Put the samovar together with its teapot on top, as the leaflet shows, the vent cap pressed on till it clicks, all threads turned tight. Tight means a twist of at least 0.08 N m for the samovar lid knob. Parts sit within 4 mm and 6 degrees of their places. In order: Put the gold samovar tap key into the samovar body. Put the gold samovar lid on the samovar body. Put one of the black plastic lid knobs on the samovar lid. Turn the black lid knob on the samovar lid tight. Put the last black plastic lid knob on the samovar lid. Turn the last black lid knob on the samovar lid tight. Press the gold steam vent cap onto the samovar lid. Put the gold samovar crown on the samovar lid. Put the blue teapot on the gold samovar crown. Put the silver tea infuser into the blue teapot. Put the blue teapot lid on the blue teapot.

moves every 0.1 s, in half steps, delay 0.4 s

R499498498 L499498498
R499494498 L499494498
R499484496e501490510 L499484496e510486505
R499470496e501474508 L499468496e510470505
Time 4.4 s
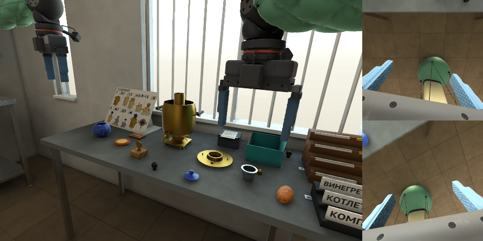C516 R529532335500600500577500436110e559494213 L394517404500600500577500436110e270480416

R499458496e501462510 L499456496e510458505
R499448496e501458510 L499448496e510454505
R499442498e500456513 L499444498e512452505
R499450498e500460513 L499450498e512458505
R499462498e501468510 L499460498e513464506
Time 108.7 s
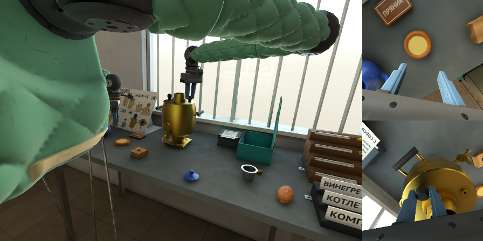C516 R508543492497600504410500457024e586476389 L409579488501600500523499403059e294472498

R501498497500604500500e492504515
R503498496500606500500
R503498496500606500500
R502498495500604500500
R502498495500608500500e490508516
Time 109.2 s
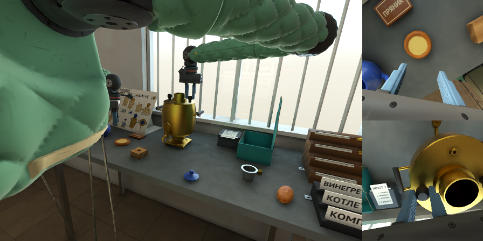C516 R509543492502600505411500545024e586477390 L409579488501600500523499403059e295471498

R500498496500610500500
R500498496500612500500
R500498496500606500500
R501498497500574500500
R501498497500528500500
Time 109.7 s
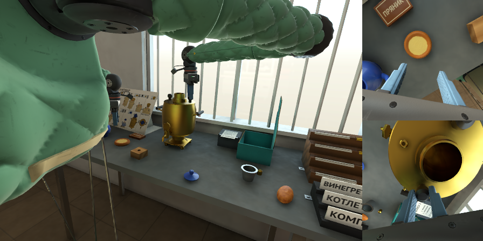C516 R509543491505600501491500600024e585478391 L409579488501600500523499403059e294472497

hold
hold
R501498497500452500510e496498506
R501498497500406500500
R501498497500390500500e499492503
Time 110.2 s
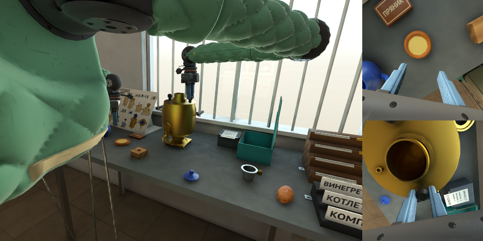C516 R509543491505600497553500585024e584480393 L409579488501600500523499403059e294472497

R501498497500388500500
R500496500500392500500
R500496500501392502500
R499498498501394502500e500498500
R501498497500394500500
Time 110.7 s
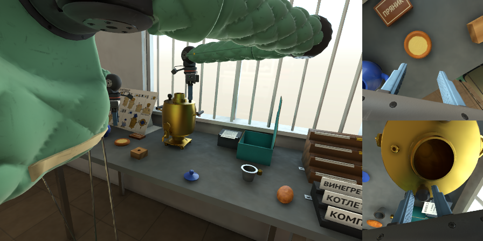C516 R509544491505600501490500599034e584478392 L409579488501600499523499403059e294472497

R499496498502396499500
R498498496500396500500
R500498496500396500500e497502504
R501498497501396502500
R500498496501394502500
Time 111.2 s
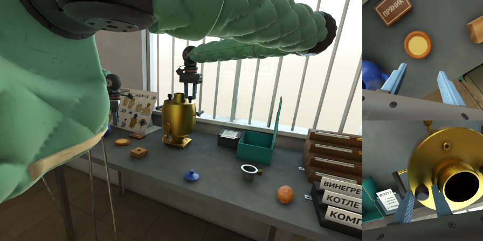C516 R509543492501600505406500534034e586477390 L409579488501600500523499403059e294472497

R500498496500394500500
R501496497500396500500e495498512
R500496496500394500500
R500496496500396500500
R501494497500394500500
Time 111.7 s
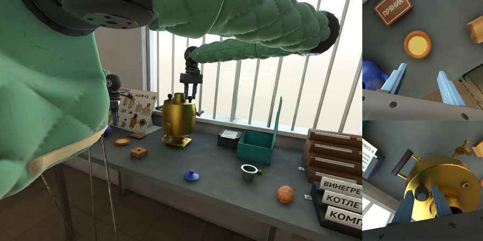C516 R508544492497600504415499447034e586477389 L409580488501600499523499403059e295471498

R500500496500396500500e493502513
R500498496501396502500
R500496496500410500500
R500500496500448500500
R501496497500484500500
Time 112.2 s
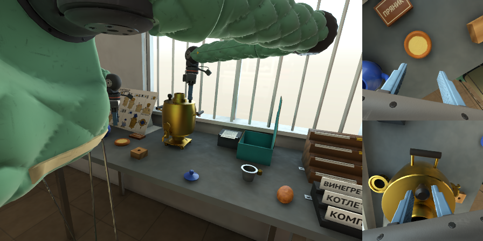C516 R508544491495600499500499400034e586476390 L409579488501600499523499403059e294473497

R501498497500498500500
hold
R501498497500500500484
hold
hold
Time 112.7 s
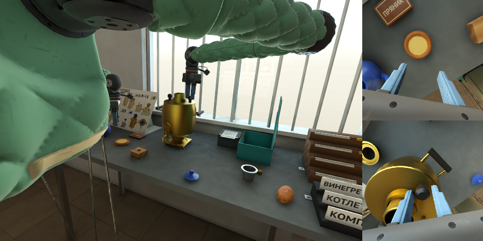C516 R508543491496600497550499413034e585476391 L409579488501600499523499403059e295472498

hold
R501496497500514500500
R501496497500554500493
R501496497500590500504e500504500
R501496497500606500500
R501496497500610500500
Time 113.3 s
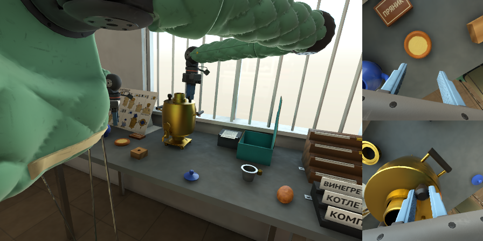C516 R508544491496600497550499413025e585476391 L409579488501600500523499403059e295472498

R501498497500608500500e496506506
R502496499500604500500
R502496499500604500500
R501496497500602500500
R503498496500602500500e494506510
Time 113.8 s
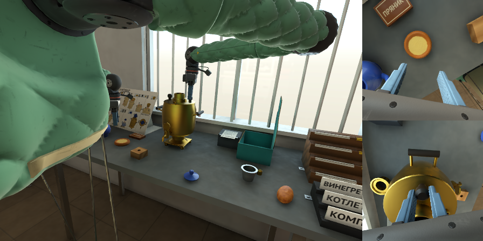C516 R508544492495600501473499404025e586476389 L409579488501600499523499403059e295471498

R503498496500606500500
R503498496500606500500
R501498497500608500500e493508513
R501498497500608500500
R501498497500606500500
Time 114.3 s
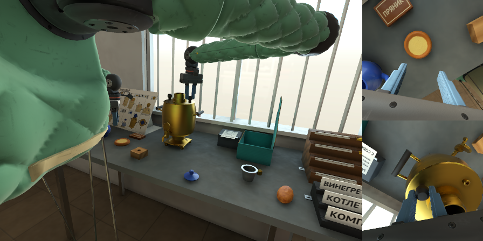C516 R508544492498600504405499470025e586476389 L409579488501600499523499403059e294472497

R503498496500608500500e490508516
R502498495500606500500
R500498496500608500500
R500498496500598500500e490510516
R501498497500562500500
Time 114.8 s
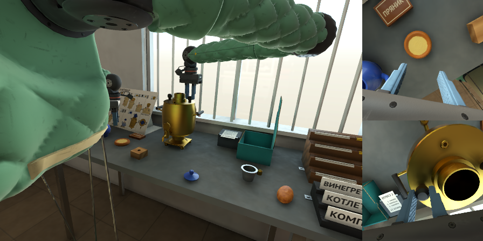C516 R509544492503600504431500572025e585477391 L409579488501600499523499403059e295472498

R501498497500524500500
hold
hold
R501498497500526500500
R501498497500550500500
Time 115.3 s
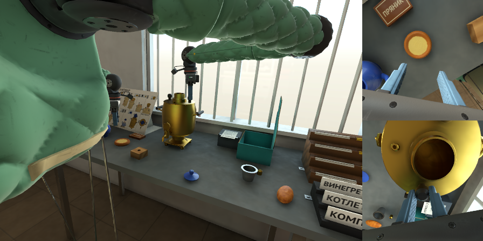C516 R509544491505600500502500600025e584478392 L409579488501600499523499403059e294472498

R501498497500536500500
hold
hold
R501496497500502500510
hold
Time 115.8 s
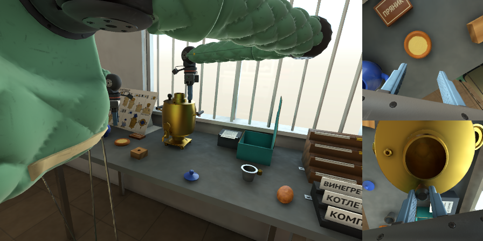C516 R509544491505600499525500597025e584479392 L409579488501600499523499403059e294472498

hold
R501498497
hold
hold
hold
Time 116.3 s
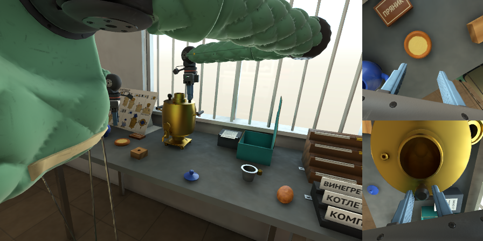C516 R509544491505600499527500596035e584479392 L409579488501600499523499403059e294472498

hold
R501480497500500500503
R501458497500498500500
R505440493501490502500
R517430485501476502500
R545434469502456504500e525472461
R569450450500436504500e537482430
R583480438499422507500e538502419
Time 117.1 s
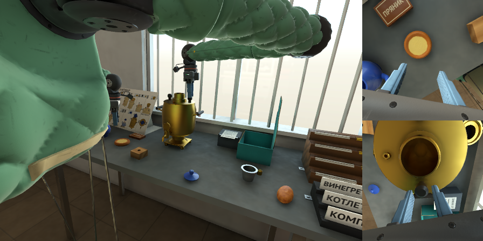C516 R509540491505600499527500596035e584477392 L409579488501600499523499403059e294472498

R585510437497416508500e537514417
R576532442496414506500
R567546446496412504500
R554552451496414504500
R550556453496412504500
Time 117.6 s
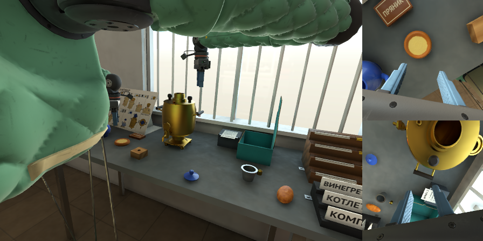C516 R525527480500600500472500596038e594472371 L409579488501600500523499403059e294472497

R546556453495412503500e508518467
R546556453494412501500e506514472
R545556455494412501500e505514478
R543556456493414499500
R543554456493412499500
